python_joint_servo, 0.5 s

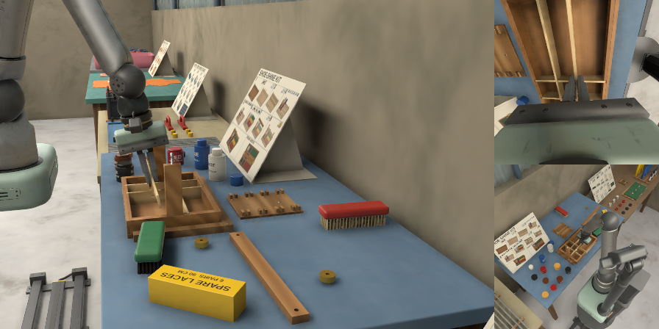R joints 43 17 12 136 5 19 54, 374 -181 80, 18 0 -98, -98 0 -18, 4. Torso joints 517. Base. Camera 289 -1325 441, 25 93 -28, 96 -26 0
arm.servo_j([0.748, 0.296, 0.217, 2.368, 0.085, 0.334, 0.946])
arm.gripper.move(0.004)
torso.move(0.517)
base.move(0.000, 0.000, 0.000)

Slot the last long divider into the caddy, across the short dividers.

arm.servo_j([0.742, 0.320, 0.211, 2.372, 0.082, 0.306, 0.946])
arm.gripper.move(0.000)
